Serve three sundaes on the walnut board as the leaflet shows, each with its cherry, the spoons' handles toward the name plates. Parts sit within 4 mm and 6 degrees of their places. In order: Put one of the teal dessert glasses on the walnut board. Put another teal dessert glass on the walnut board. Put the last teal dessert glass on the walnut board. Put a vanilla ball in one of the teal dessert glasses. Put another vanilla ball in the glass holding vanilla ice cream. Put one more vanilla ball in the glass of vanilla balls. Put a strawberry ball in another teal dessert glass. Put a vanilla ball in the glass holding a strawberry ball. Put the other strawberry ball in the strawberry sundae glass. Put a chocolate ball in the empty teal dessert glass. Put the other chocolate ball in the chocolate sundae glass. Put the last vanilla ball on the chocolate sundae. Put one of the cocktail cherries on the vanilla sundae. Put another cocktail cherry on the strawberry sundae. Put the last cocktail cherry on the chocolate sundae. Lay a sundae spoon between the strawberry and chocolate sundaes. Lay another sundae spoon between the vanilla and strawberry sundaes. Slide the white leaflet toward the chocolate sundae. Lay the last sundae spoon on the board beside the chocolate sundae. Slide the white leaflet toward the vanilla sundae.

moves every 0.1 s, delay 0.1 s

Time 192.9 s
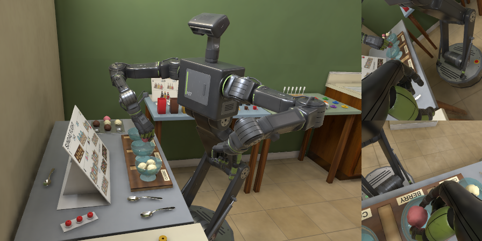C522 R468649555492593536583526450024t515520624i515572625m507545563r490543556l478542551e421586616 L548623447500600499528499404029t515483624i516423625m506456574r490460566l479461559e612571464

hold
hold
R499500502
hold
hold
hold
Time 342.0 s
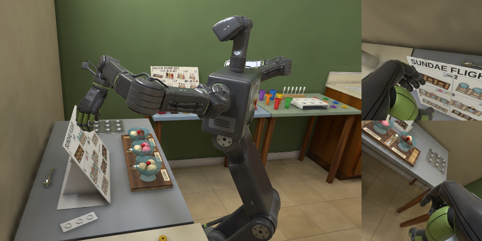C522 R554623650499600500402499479029t515516625i515577626m506543574r490540566l478539559e644563628 L421603485501595531555474579045t515483625i521424626m504423625r488423622l473422609e480557429

L460498485510523498500t500500499i500501500m500501500e500507498
L463502481510523498500t500500499m500501500e497505501
L470506477510523497500t500501500
L478511474510523496500
L488513474508521496500
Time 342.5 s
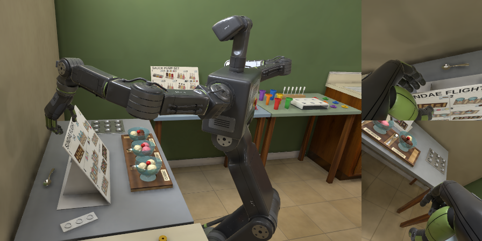C522 R553623650499600500402499479029t515516625i515577626m506543574r490540566l478539559e644563628 L404603477520588543578460547042t515482624i521425626m504425625r488424622l473422609e480560428

L497512476506517496500
L502508483504511498500
L502503492
L501500499500501500500
hold
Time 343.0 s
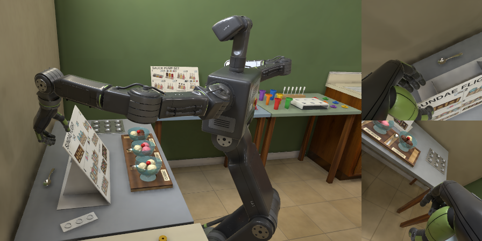C522 R553623650499600500402500479029t515516625i515577626m506543574r490540566l478539559e644563628 L402608466536582544585451521042t515481624i521425626m504425625r488424622l473422609e479564429

hold
L505508501
L509516502500499499500
L511519503
L511517503
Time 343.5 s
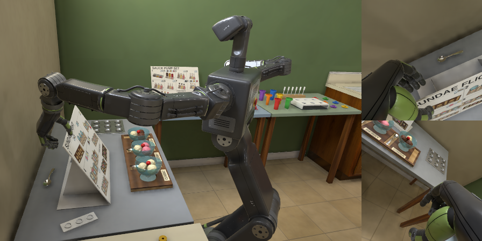C522 R553623650500600500402500479029t515516625i515577626m506543574r490540566l478539559e644563628 L404613467537582544584450522042t515481624i521425626m504425625r488424622l473422609e480565427

L509513502
L506508501
L503504501
hold
hold
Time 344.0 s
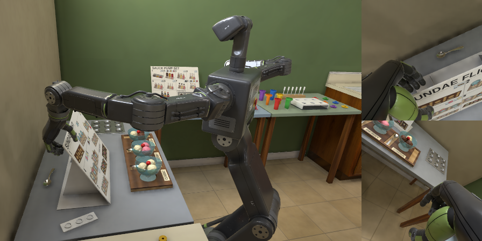C522 R553623650499600500402500479029t515516625i515577626m506543574r490540566l478539559e644563628 L407618468537582544584450522042t515481624i521425626m504425625r488424622l473422609e482568425

hold
hold
hold
L500498501
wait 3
Lt500496500i500506500m500505500r500505500l500505500
hold
Lt500496500i500506500m500505500r500506500l500505500
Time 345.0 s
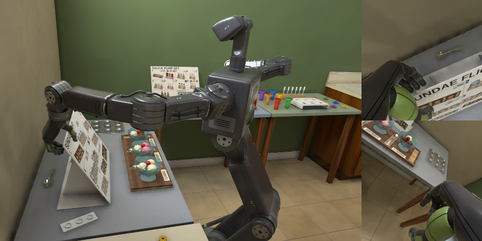C522 R553623650500600500402500479029t515516625i515577626m506543574r490540566l478539559e644563628 L407618468537582544584450522037t515479624i521428626m504427625r488427622l473425609e482567425

Lt500497500i500506500m500505500r500506500l500505500
Lt500497500i500506500m500505500r500506500l500505500
Lt500497500i500506500m500505500r500506500l500505500
Lt500497500i500506500m500505500r500506500l500505500
Lt500497500i500506500m500505500r500506500l500505500
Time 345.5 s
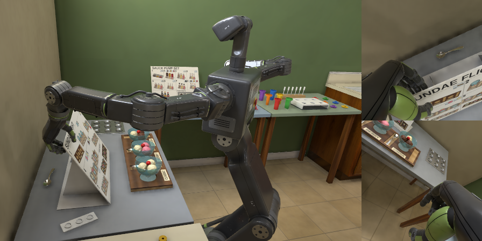C522 R553623650500600500402500479029t515516625i515577626m506543574r490540566l478539559e644563628 L407618468537582544584450522024t515475624i521437626m504435625r488436622l472433609e482567425

Lt500496500i500506500m500505500r500506500l500505500
Lt500502501i500506500m500505500r500506500l500505500
Lt500503500i500507499m500505500r500506500l500505500
Li500506499m500505500r500506500l500505500
Li500502500m500505500l500505500
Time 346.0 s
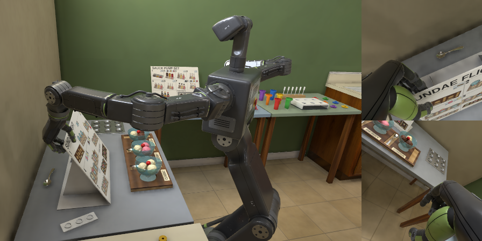C522 R553623650500600500402500479029t515516625i515577626m506543574r490540566l478539559e644563628 L407618468537582544584450522015t515475624i521446626m504443625r488445622l472441609e482567425

Lm500505500l500505500
Lt500495499i500502499m500500499r500504499l500506500
Lt501486497i500507497m500502498r500501499l501502500
Lt502477494i499512495m500504497r501503498
Lt502476493i499513495m500506498r501503498l500503500
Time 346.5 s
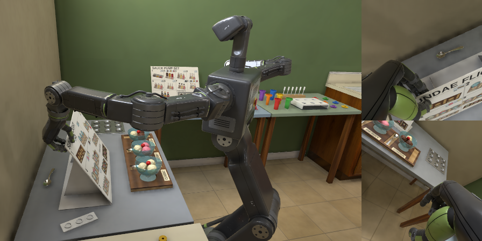C522 R553623650500600500402500479029t515516625i515577626m506543574r490540566l478539559e644563628 L407618468537582544584450522003t516467622i521451624m504448624r487450621l472448609e482567425

Lt502482493r500502499
Lt502481493i499514494m501505499
Lt502480492i499516493m501506498
hold
hold
hold
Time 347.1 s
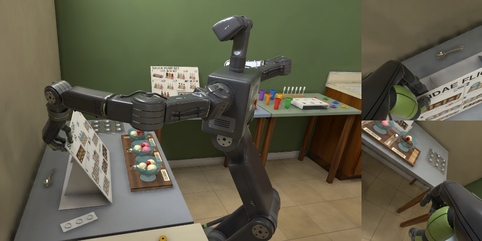C522 R553623650500600500402500479029t515516625i515577626m506543574r490540566l478539559e644563628 L407618468537582544584450522000t515464623i519452625m504451624r487451621l472451609e482567425

hold
L500500511
L498500522
L495500533
L494500538
L493500540e483491520
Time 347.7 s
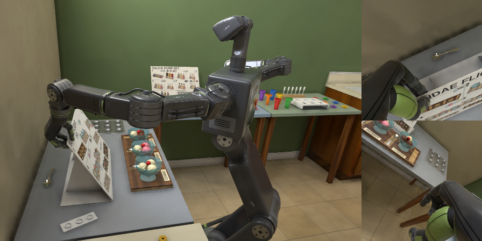C522 R554622650499600500402499479029t515516625i515577626m506543574r490540566l478539559e644563628 L406618475537582544584450522000t515464623i519452625m504451624r487451621l472451609e479566428

L494500539e485490520
L494500538
L494500538
L493500537
L493500537
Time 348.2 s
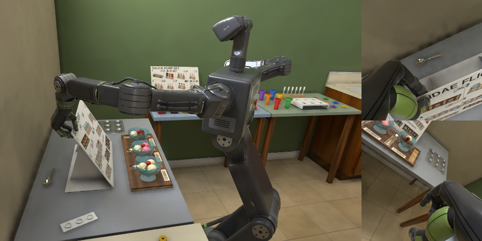C522 R554623650499600500402500479029t515516625i515577626m506543574r490540566l478539559e644563628 L402618496537582544584450522000t515464623i519452625m504451624r487451621l472451609e470563439

L494500538
L494500537
L495500533
L496500526
L498500515m500505497r501500500
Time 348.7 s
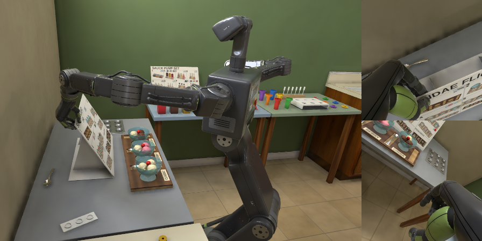C522 R553623650500600500402500479029t515516625i515577626m506543574r490540566l478539559e644563628 L399618515537582544584450522000t515465623i519452625m504451624r487451621l472451609e463561452

hold
L500500499
hold
Lt502484494i501512495m501504498
Lt501494499i501504499m500501500
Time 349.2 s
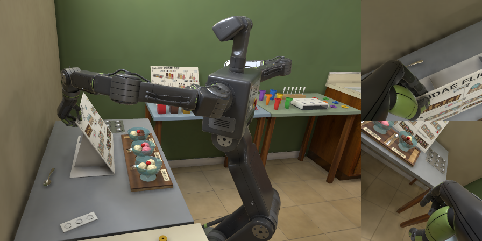C522 R554623650499600500402500479029t515516625i515577626m506543574r490540566l478539559e644563628 L398618520537582544584450522000t515465623i519452625m504451624r488450621l472451609e462561456

Lt500501500i500499500m500499500r500499500l500499500
Lt500503500i498496501m499497500r500496500l500496500
Lt500504500i499492502m500494500r500494500l500495500
Lt500512500i499476501m500484501r500487500l500480500
Lt500512501i500479501l500483500
Lt500505501i501485500m500489501r499489501
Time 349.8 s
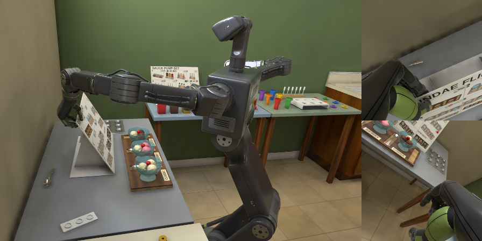C522 R553623651500600500402500479029t515516625i515577626m506543574r490540566l478539559e644563628 L398618520537582544584450522012t515471624i519445627m504444624r488443621l472443610e462561456

Lt500498501i502497499r499493501l501496500
Lm500497500
Lt500497500l500499500
hold
hold
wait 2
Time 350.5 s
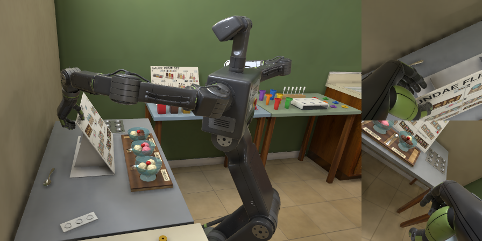C522 R553623650500600500402500479029t515516625i515577626m506543574r490540566l478539559e644563628 L398618519537582544584450522028t515474625i521432625m504432625r487432622l472430609e462561456

hold
L501499498
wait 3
L497492498
L493484497
L488475497
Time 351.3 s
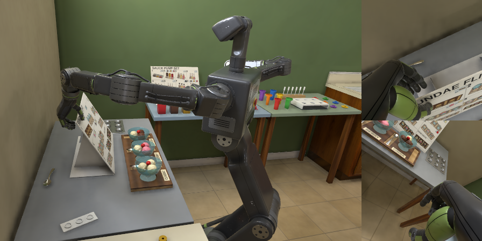C522 R553623650500600500402500479029t515516625i515577626m506543574r490540566l478539559e644563628 L397617519537582544584450522028t515474625i521432625m504432625r487432622l472430609e462561456

L486469496
L487466496
L491469497
L496481498
hold
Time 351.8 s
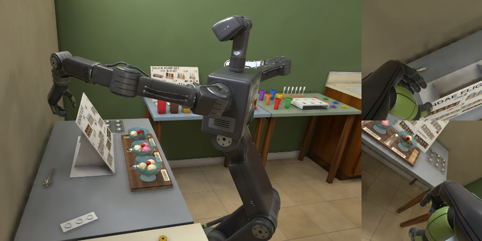C522 R553623651500600500402500479029t515516625i515577626m506543574r490540566l478539559e644563628 L391602517537582544584450522028t515474625i521432625m504432625r487432622l472430609e460557462

hold
hold
Lt500501500i500498500m500501500
Lt500509501i499489502m501508496r500505498l500501500
Lt500522502i497476502m501521478r501521485l503514495
Lt500532499i495471499m502523461r502527467l506528480
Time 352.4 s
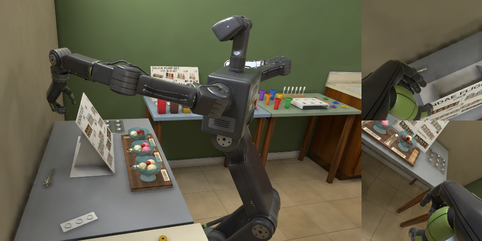C522 R553623651500600500402500479029t515516625i515577626m506543574r490540566l478539559e644563628 L390601517537582544584450522033t515479625i520425627m504437622r487435620l472431609e460556463

Lt500528497i495475496m502512460r502520457l506528462
Li497486496m501503473r502508465l501516462
Lr501501479l502503473
Lm500501495l501499489
Lr500499495l501500495
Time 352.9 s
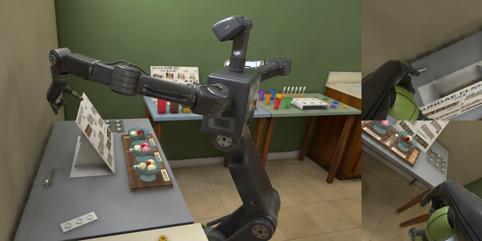C522 R553623651500600500402500479029t515516625i515577626m506543574r490540566l478539559e644563628 L390601517537582544584450522071t515511623i515395624m506456575r490461569l478461563e460556463

Lr500499498
Ll500500498
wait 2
L511498489500501503500t500485501i500517502e508494479
L519498477499501506500t500484501i500518502
L512501463499501509500t500486501i500515501
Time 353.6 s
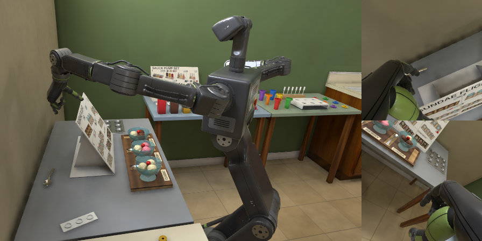C522 R553623651500600500402500479029t515516625i515577626m506543574r490540566l478539559e644563628 L392601516536583543585452521066t515508624i515399624m506456574r490460566l478461560e461555460

L498506456499501510500t500488500i500511500
L485522463498501511500t500487500i500511500
L479539476498501511500t500487500i500511500
L480550485498501510500t500497500i500503500
L482552489498501510500t501489499i501511499m500500498r500500498l500499498
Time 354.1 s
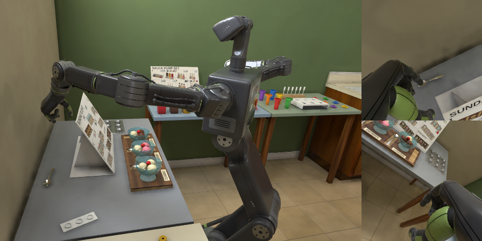C522 R554623650499600500402499479029t515516625i515577626m506543574r490540566l478539559e644563628 L389610498521589540593469521031t515485625i515422626m506456574r490460566l478461560e468560444

L485553492499501510500t500498500i500502500m500500501r499500500l501500500e497518500
L486554492499500510500t500500499i500502500m500500501
L486554493499500511500t500502500i500497500r500500501l500500501
L486554494499501511500i500499500
L486553495499501510500
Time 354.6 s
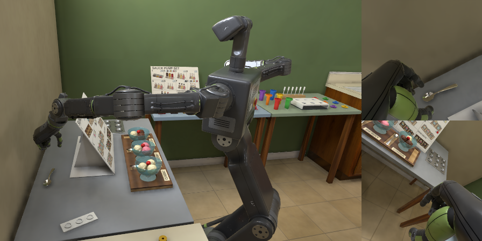C522 R553623650499600500402500479029t515516625i515577626m506543574r490540566l478539559e644563628 L380639493505593537597487520025t515481624i515427625m506457574r490460566l479461559e466571444

L487550495499500509500
L489542496500500508500
L492532497500500506500
L496517498500500504500
hold
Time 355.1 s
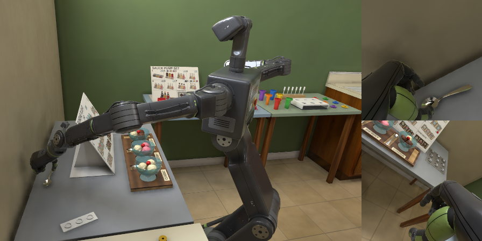C522 R553623650500600500402500479029t515516625i515577626m506543574r490540566l478539559e644563628 L373663491492593536598501519025t515481624i515426625m506456574r490460566l478461559e463584450

L500499499
hold
L500501500
L500509500
L500518501
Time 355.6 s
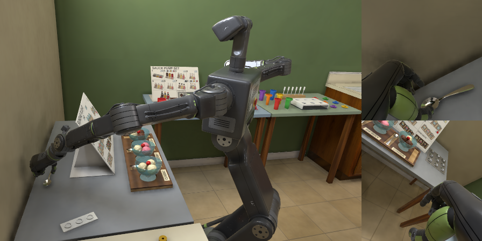C522 R553623650500600500402500479029t515516625i515577626m506543574r490540566l478539559e644563628 L372665491491593536598502519025t515481624i515426625m506456574r490460566l478461559e463585451

L501522500
L500522500500499500500
L500517499
L501511500
L501504500
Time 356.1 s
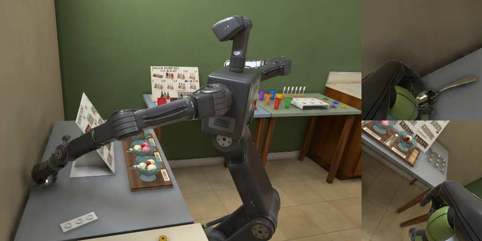C522 R553623650500600500402500479029t515516625i515577626m506543574r490540566l478539559e644563628 L372676491491593536598502519025t515481624i515426625m506456574r490460566l478461559e462592456

L501501500
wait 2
Lt500495500i500505500
hold
Li500505500
L500499499t500496500i500505500
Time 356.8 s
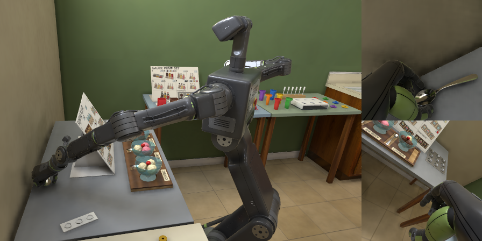C522 R553623650500600500402500479029t515516625i515577626m506543574r490540566l478539559e644563628 L372677491491593536598502519021t515479624i515428626m506456574r490460566l478461559e462593457

Li500505500
Lt500497500i500505500
Lt499496500i499501500
Lt500498500i500503499
Lt500494499i501508498m500500497r500500498l501500498
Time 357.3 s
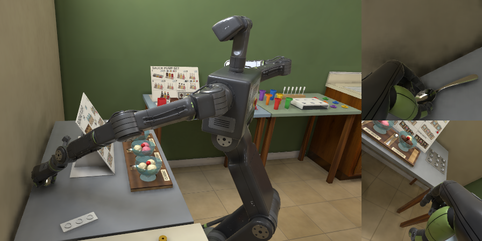C522 R553623650500600500402500479029t515516625i515577626m506543574r490540566l478539559e644563628 L372677491491593536598502519014t515474625i515434626m506456574r490460566l478461559e462593457

Lr500500497
Lt500492498i501508498m500500497l501500497
Lm500500497r500500497
Lm500500497r500500497l500500498
Lm500500497r500500497l500500498
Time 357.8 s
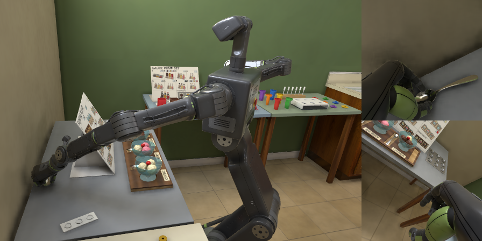C522 R553623650499600500402500479029t515516625i515577626m506543574r490540566l478539559e644563628 L372677491491593536598502519011t516472624i516437625m506456570r490460562l479461556e462593457

hold
Lt500496499i500504499m500500498r500500498l500500499
Lt500499500i500501500m500500501r500500501
Lt500501500i500499500l500500501
Lt500503500i500497500
Lt500505500i500495500
Lt500504500i500496500
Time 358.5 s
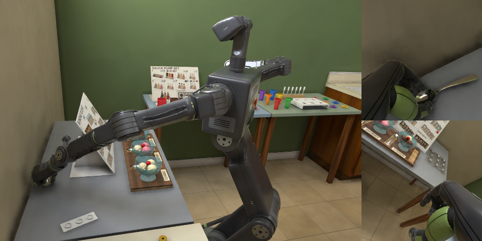C522 R553623650500600500402500479029t515516625i515577626m506543574r490540566l478539559e644563628 L372677491491593536598502519014t516474624i516435625m506456569r490460561l478461555e462593457

Lt500502500
Li500498500m500500501
hold
L500498503
L499498506
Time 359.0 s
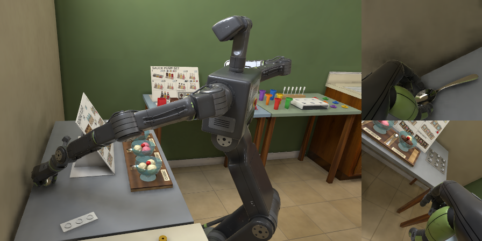C522 R553623650500600500402500479029t515516625i515577626m506543574r490540566l478539559e644563628 L372677491491593536598502519019t516477624i516430625m506456570r490460561l478461555e462594457

L498498510m500500501r500500501l500500501
L498498511i500499500m500500502r500500502l500500502
L499498511m500500502r500500503
L499499507i499499500m500500502l500500502
L500500503t499501500m500500502r500500502
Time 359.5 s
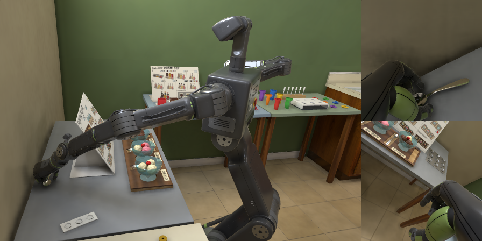C522 R553623650500600500402500479029t515516625i515577626m506543574r490540566l478539559e644563628 L371677496491593536598502519020t516477624i516429625m506456572r490460564l478461557e461594460

Lm500500502r500500502l501500502
hold
hold
Lt500489500i500510500
Lt500497500i500503500
Lt500497500i500503500
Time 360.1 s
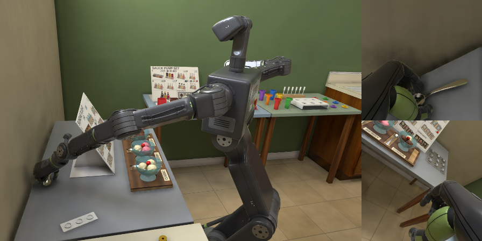C522 R553623650500600500402500479029t515516625i515577626m506543574r490540566l478539559e644563628 L371677497491593536598502519018t515476624i515431625m507456574r490460566l479461559e461594461

Lt500497500i500505500
Lt500497500i500505500
Lt500496500i500505500
Lt500499500
Lt501495499i501506499m500500499r500500499l500500499
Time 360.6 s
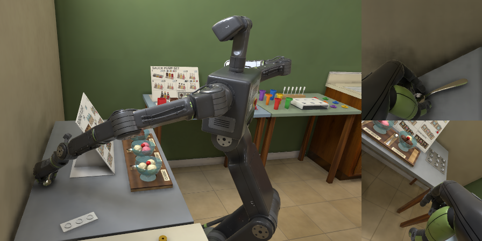C522 R553623650500600500402500479029t515516625i515577626m506543574r490540566l478539559e644563628 L371677497491593536598502519008t515470624i515438625m507456574r490460566l479461559e461594461

Lt500499500i500502500m500500501r499500500l500501500
Lt501495499i501505499m500500499r500500499l500500499
L503499495499499500500t500500501i500497500m500500501r500500501l500500501
L507499487497497499500
L511498479495494499500
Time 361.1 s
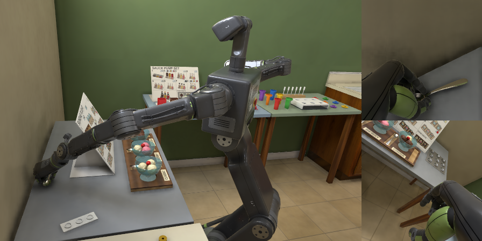C522 R553623650500600500402500479029t515516625i515577626m506543574r490540566l478539559e644563628 L371677496491593535598502520001t516466624i516443625m507456574r490460565l479461559e461593461

L514498472494493499500
L516498469493493498500
L516498468493493498500
L516499469493494498500
L516499469494495498500
